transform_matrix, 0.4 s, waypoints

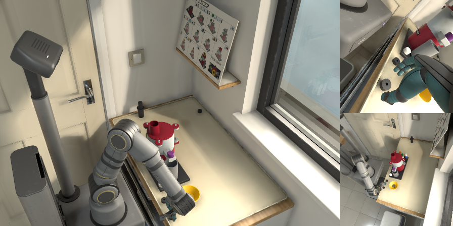R 284 -111 43, 0 0 -100, 17 98 0, 53, tips 12 6 104, 18 72 105, 3 72 105. Base. Camera -70 -818 1177, 35 70 -62, 90 -45 0
matrix: -0.985 0.175 0.001 0.284 0.175 0.985 -0.002 -0.111 -0.001 -0.002 -1.000 0.043; gripper: 0.053; thumb: 0.012 0.006 0.104; index: 0.018 0.072 0.105; middle: 0.003 0.072 0.105
base: 0.000 0.000 0.000

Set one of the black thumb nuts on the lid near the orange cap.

matrix: -0.985 0.175 0.000 0.284 0.175 0.985 -0.002 -0.113 -0.001 -0.002 -1.000 0.022; gripper: 0.035; thumb: 0.013 0.019 0.103; index: 0.017 0.062 0.104; middle: 0.003 0.065 0.104
